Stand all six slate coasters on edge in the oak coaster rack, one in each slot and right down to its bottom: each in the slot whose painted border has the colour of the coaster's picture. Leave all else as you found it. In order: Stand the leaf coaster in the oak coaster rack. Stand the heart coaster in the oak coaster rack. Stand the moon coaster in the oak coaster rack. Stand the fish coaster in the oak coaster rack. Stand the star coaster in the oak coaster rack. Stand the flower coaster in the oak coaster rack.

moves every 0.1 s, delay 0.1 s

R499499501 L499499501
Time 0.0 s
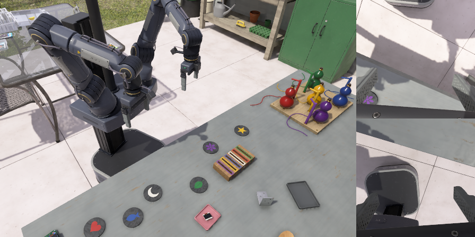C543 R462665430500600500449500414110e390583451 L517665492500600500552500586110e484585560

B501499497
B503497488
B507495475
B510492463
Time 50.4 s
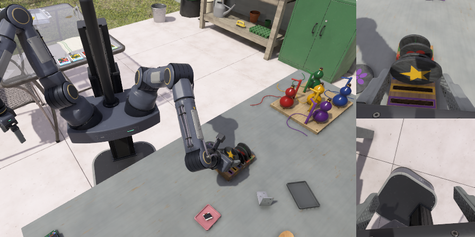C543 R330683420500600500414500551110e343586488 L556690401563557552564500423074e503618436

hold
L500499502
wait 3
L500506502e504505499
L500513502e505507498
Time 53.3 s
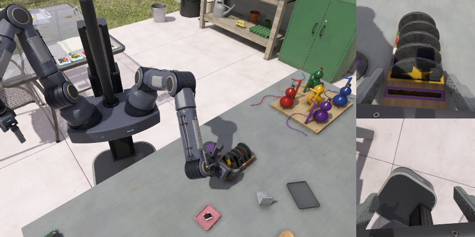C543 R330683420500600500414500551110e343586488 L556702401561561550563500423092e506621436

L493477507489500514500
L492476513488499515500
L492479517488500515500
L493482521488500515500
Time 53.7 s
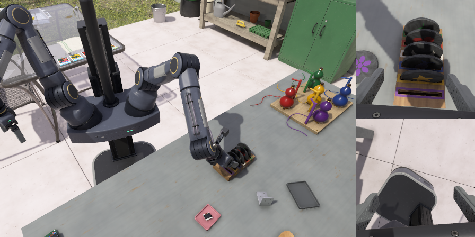C543 R330683421500600500414500551110e343586488 L553693405548579539564500423092e510608451

L494485524488500515500
L494488525488499515500
L494492526488499514500
L494496527488500514500
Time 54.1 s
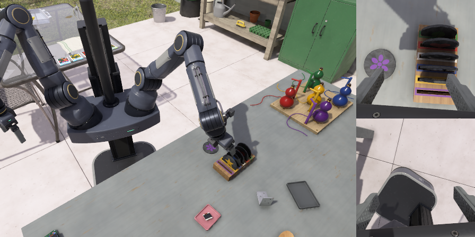C543 R330683421500600500414500551110e343586487 L550687414529593524564500423092e513598470

L494500528488500515500
L494504527489500515500
L494508526488500515500
L495513523488500515500
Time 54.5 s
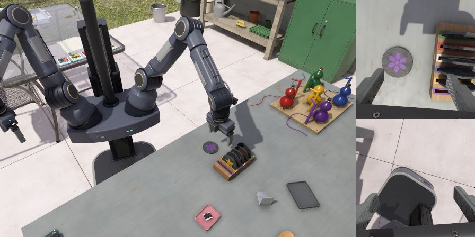C543 R330683421500600500414500551110e343586487 L547688426508599507564500423092e513593486

L495517519488500515500
L495522515488500515500
L496523510488500514500
L497521505490500512500
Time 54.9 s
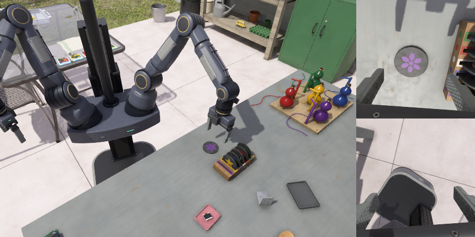C543 R330683421500600500414500551110e343586487 L545696433486598489564500423092e517595493

L498519503491500511500
L499513501493500508500
L499509501495500506500
hold
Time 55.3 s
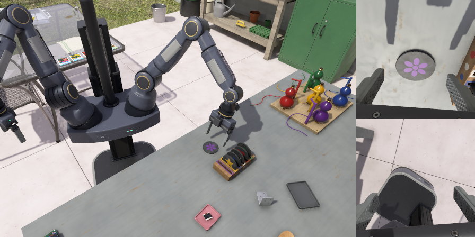C543 R330683421500600500414500551110e343586487 L545703434473593477564500423092e523600494

hold
hold
hold
L495507497496500505500
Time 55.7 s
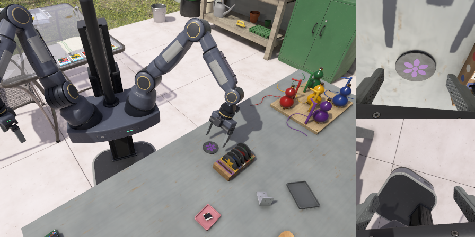C543 R330683421500600500414500551110e343586487 L545704434471593476564500423092e523600495

L490514493492500510500
L490517492491500512500
L491514493492500510500
L494510496494499506500
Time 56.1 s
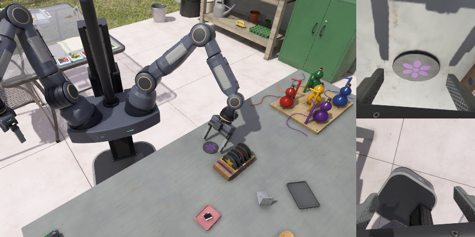C543 R330683421500600500414500551110e343586487 L541710431458584466564500423092e530607496

L497505499497499503473
L499502500499500501500
L500501500
hold
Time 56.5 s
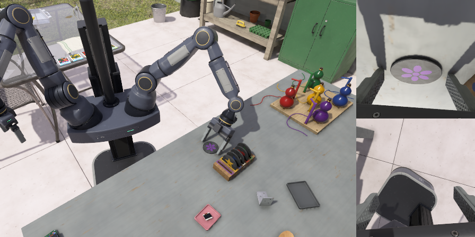C543 R330683421500600500414500551110e343586487 L540712430456582463564500423076e532609496

hold
hold
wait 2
L499495500503500496500
L499489500507500492500
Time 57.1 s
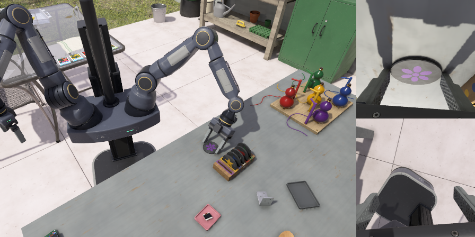C543 R330683421500600500414500551110e343586487 L540712430456582463564500423074e531608496

L499481497510500488500
L500476496511500486500
L501474493512500485500
L502476492513500485500
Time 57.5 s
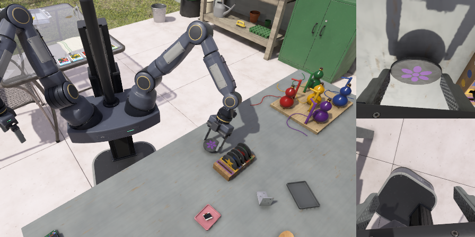C543 R330683421500600500414500551110e343586487 L541704429472593477564500423074e521598491

L502478489513500485500
L503478487513500484500
L503479486513500484500
L504480485513500484500
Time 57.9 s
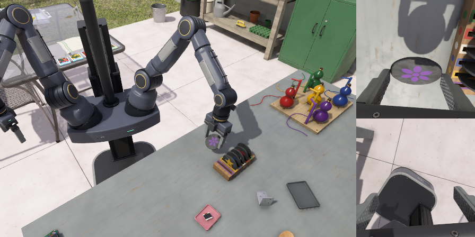C543 R330683421500600500414500551110e343586487 L542695424494600496564500423074e514594484

L504482484512500485500
L505483482512500485500
L505484481513500485500
L506486480513500484500
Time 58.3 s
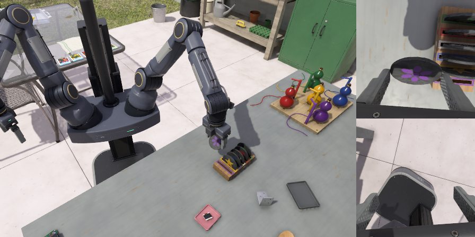C543 R330683421500600500414500551110e343586487 L544687416516598514564500423074e511596473

L506488479512501484500
L506490479512501484500
L507493478513500485500
L508496477513500484500
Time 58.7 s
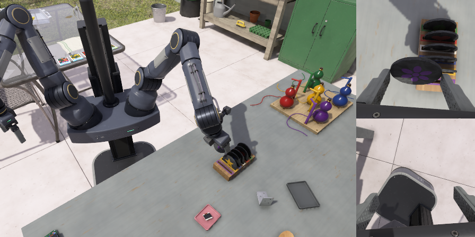C543 R330683420500600500414500551110e343586487 L547683407538587531564500423074e507602456

L508503478513500484500
L508509482512500485500e491531461
L507514488511500486500
L505516494509501488500
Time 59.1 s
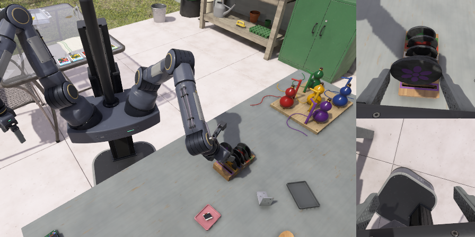C543 R330683420500600500414500551110e343586488 L550685398555569547564500423074e503614440

L503513499507501491500
L501507501504500494500
L500503501
hold
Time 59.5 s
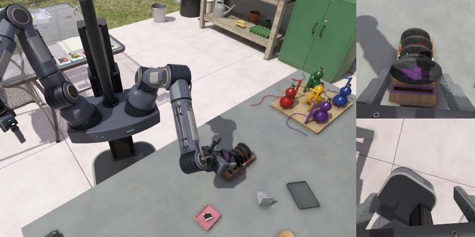C543 R330683420500600500414500551110e343586488 L551690397563558552564500423074e501619434

hold
hold
L500506501501500500500
L500513501
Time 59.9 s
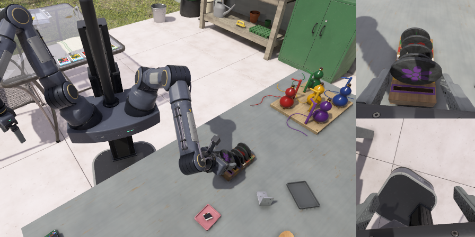C543 R330683421500600500414500551110e343586488 L551691397563557552564500423074e501620434

L500515501
L500513501
L500512501
L500511501
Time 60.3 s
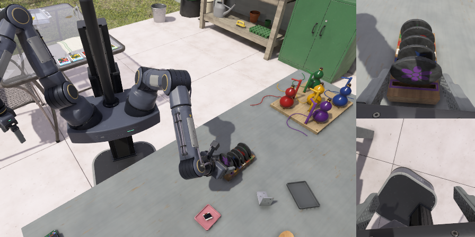C543 R330683420500600500414500551110e343586488 L551697397563557553564500423074e501623432

L500510501
L500511501
L500511501
L500510501500500500518
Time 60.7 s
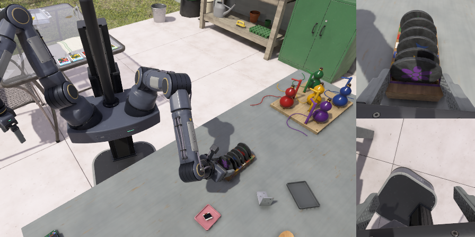C543 R330683420500600500414500551110e343586488 L551702397563557553564500423074e501626431

L500505501
hold
hold
hold
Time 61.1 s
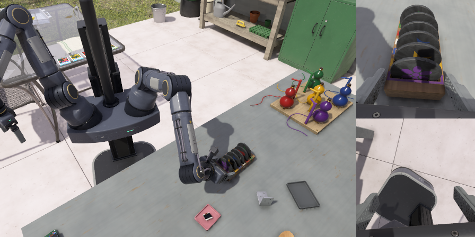C543 R330683420500600500414500551110e343586488 L551703397563557553564500423092e501627430

hold
hold
hold
hold
L496490498498500502500
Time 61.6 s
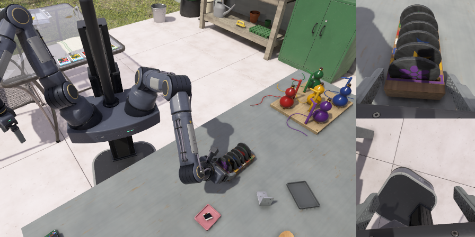C543 R330683420500600500414500551110e343586488 L551704397563557553564500423092e501627430

L493478495496500505500
L493464495494500507500
L496455498494500507500
L500456501494500507500
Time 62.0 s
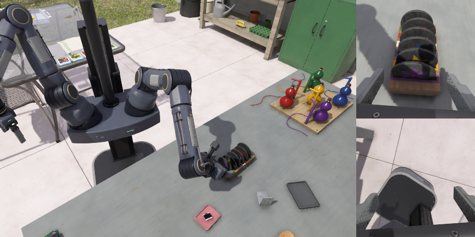C543 R330683420500600500414500551110e343586488 L549693395559565549564500423092e502617436

L501461502495500507500
L501472502496500505500
L500483501498500503500
L500492501499500501500
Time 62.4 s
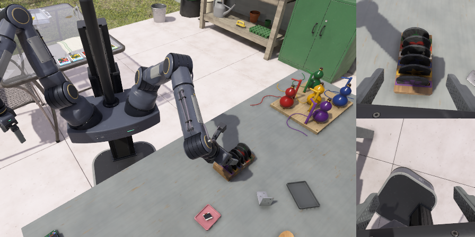C543 R330683421500600500414500551110e343586488 L549678395553573544564500423092e503610442

hold
L500499501
hold
hold
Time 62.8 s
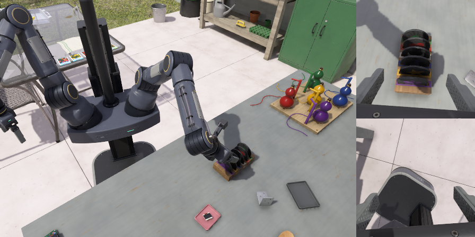C543 R330683420500600500414500551110e343586488 L549677395552573544564500423092e503610443

hold
hold
hold
hold
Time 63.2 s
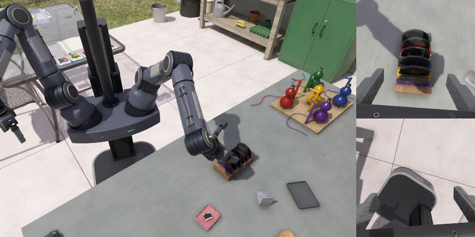C543 R330683420500600500414500551110e343586488 L549677395552573544564500423092e502610443

hold
